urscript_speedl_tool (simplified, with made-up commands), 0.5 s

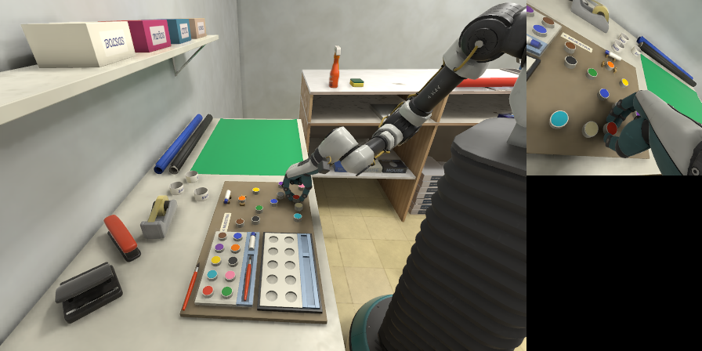R 100 493 677, 0 100 0, -92 0 38, 17, tips 15 31 124, 24 62 125, 6 63 125, -10 40 64, -21 39 57. Base. Camera 1374, -1 52 85, 100 1 0

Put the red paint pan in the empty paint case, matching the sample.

speedl(in_tool([0.171, -0.021, -0.063, 0.01, 0.00, -0.67]), a=5)
rq_move(250)
set_thumb([-0.002, 0.002, -0.001])
set_index([-0.002, -0.002, 0.000])
set_middle([0.000, -0.004, -0.003])
set_ring([0.000, -0.001, -0.010])
set_little([0.000, 0.000, -0.007])
set_base([0.000, 0.000, 0.000])
